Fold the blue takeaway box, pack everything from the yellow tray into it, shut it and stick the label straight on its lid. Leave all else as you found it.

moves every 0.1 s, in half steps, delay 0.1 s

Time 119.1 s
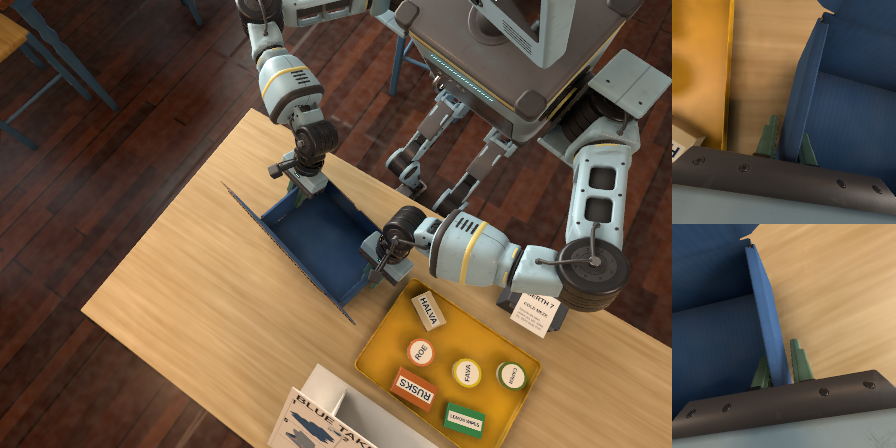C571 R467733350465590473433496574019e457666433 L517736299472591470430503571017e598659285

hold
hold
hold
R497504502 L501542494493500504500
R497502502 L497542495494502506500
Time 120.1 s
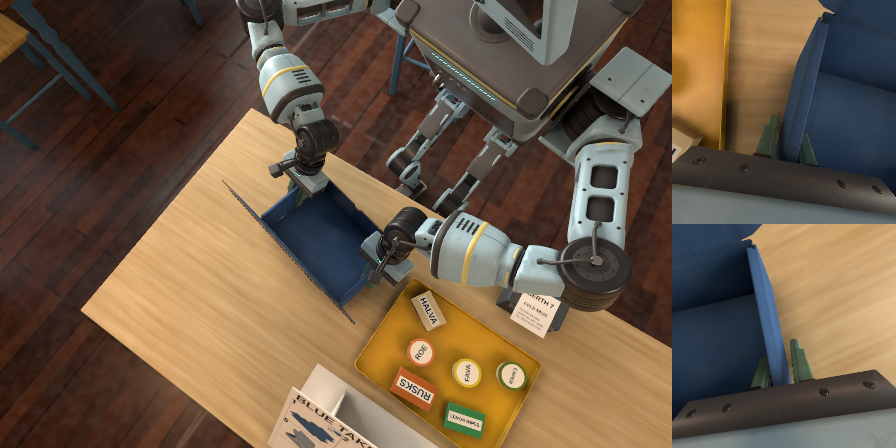C571 R468733351465590473433496574019e457665433 L517736299471591471430500572017e598658285

R494514499 L502516496
R494520499 L502506496493500504500
R494528499 L499498498494502506500
R493532500 L497494499
R493536500 L496492500496500505500
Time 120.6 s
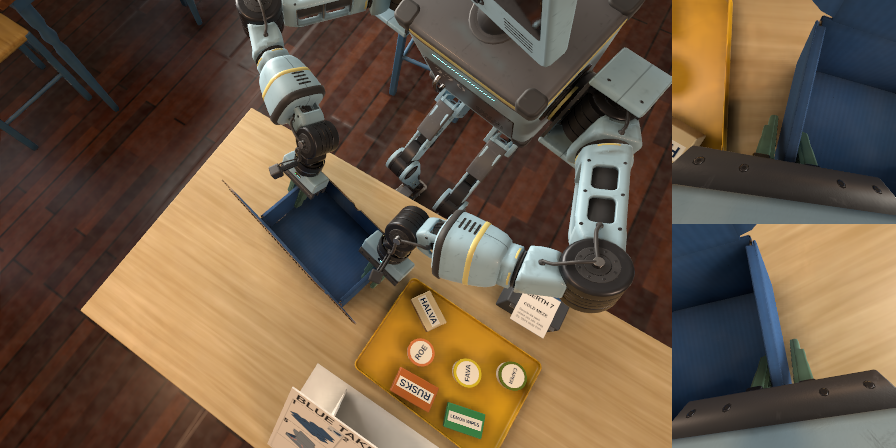C571 R468734350466590473432496574018e457666434 L517734299470591471431501572018e599658285

R493538500 L496496500498500504500
R493542500
R493542497498500501500
R494542494496498500500
hold
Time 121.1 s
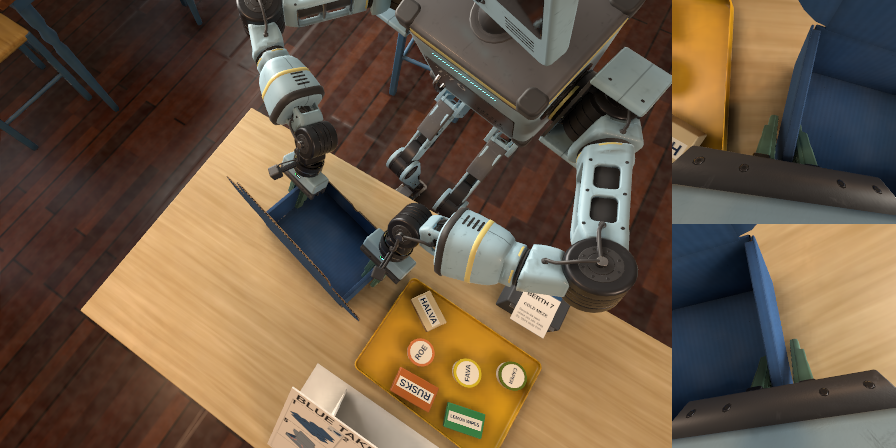C571 R468735350468591472432498573018e457667434 L517733300468590469431500572017e600658285

hold
hold
hold
hold
L492504495
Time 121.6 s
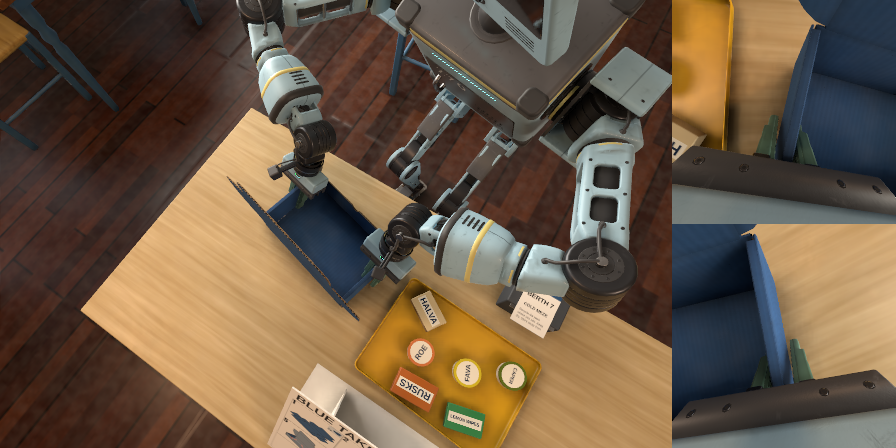C571 R469735350469591472431500573018e457667434 L517733300468590469431500572017e600658285

L491506494
hold
hold
R491538496
R492530498 L498508497
